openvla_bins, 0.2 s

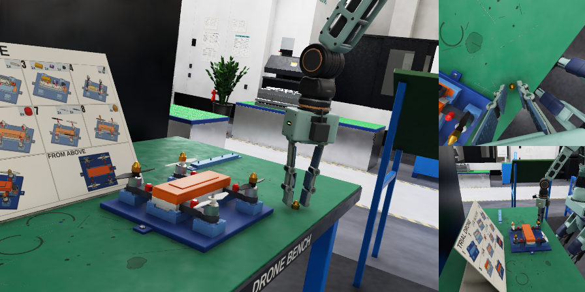R 165 105 855, -13 97 21, 95 7 29, 28. Base. Camera 287, 13 -97 -21

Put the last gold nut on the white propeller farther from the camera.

127 133 129 128 128 128 51 128 128 128
